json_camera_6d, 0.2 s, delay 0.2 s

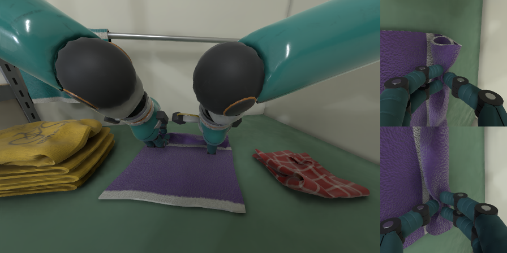R 57 26 360, 8 32 95, 6 -95 31, 0, tips 0 -15 144, 12 3 146, -12 2 147. L -77 20 365, 9 33 94, 7 -94 32, 0, tips 0 9 146, 12 -9 147, -12 -8 147. Base. Head 0 24. Camera 1072, 0 -91 -41
{"right": {"position": [0.057, 0.026, 0.360], "rotation": [-0.995, -0.031, 0.091, 0.058, -0.948, 0.314], "gripper": 0.000, "thumb": [0.000, -0.015, 0.144], "index": [0.012, 0.003, 0.146], "middle": [-0.012, 0.002, 0.147]}, "left": {"position": [-0.077, 0.020, 0.365], "rotation": [-0.993, -0.037, 0.112, 0.071, -0.945, 0.319], "gripper": 0.000, "thumb": [0.000, 0.009, 0.146], "index": [0.012, -0.009, 0.147], "middle": [-0.012, -0.008, 0.147]}, "base": [0.000, 0.000, 0.000], "head": [-0.001, 0.418]}

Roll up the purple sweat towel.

{"right": {"position": [0.055, 0.038, 0.351], "rotation": [-0.995, -0.033, 0.091, 0.060, -0.951, 0.304], "gripper": 0.000, "thumb": [0.000, -0.006, 0.141], "index": [0.012, -0.004, 0.143], "middle": [-0.012, -0.006, 0.142]}, "left": {"position": [-0.079, 0.032, 0.356], "rotation": [-0.993, -0.036, 0.112, 0.069, -0.950, 0.305], "gripper": 0.000, "thumb": [0.000, -0.006, 0.140], "index": [0.012, 0.001, 0.142], "middle": [-0.012, 0.001, 0.142]}, "base": [0.000, 0.000, 0.000], "head": [-0.001, 0.418]}
